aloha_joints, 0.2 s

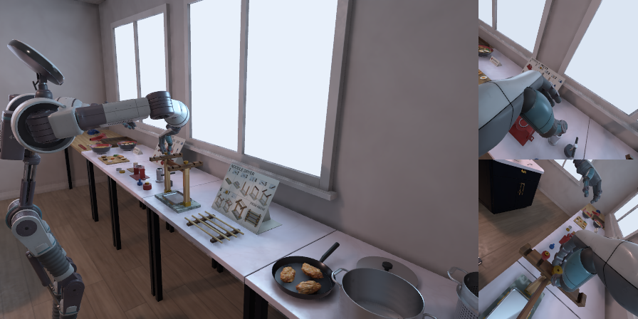R joints 115 24 -114 82 -40 53 114, 698 55 1110, 0 0 -100, -23 97 0, 18, tips 21 38 153, 34 76 155, 8 76 155. L joints 72 97 -65 129 40 -36 126, 616 431 1230, 58 -58 -58, -70 -71 0, 47, tips 21 -24 153, 30 -91 155, 6 -91 154. Torso joints 547. Base. Camera -161 -1717 1577, 62 74 -26, 77 -63 3
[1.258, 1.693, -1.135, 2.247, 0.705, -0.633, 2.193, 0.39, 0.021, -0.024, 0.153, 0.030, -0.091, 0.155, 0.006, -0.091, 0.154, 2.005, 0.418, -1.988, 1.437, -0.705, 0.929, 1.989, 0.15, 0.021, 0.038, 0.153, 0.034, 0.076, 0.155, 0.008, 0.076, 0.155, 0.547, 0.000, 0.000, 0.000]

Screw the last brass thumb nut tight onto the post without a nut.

[1.257, 1.691, -1.136, 2.244, 0.705, -0.632, 2.192, 0.39, 0.021, -0.024, 0.153, 0.030, -0.091, 0.155, 0.006, -0.091, 0.154, 1.963, 0.383, -1.936, 1.353, -0.688, 1.087, 1.811, 0.16, 0.021, 0.037, 0.153, 0.034, 0.077, 0.155, 0.008, 0.077, 0.154, 0.547, 0.000, 0.000, 0.000]
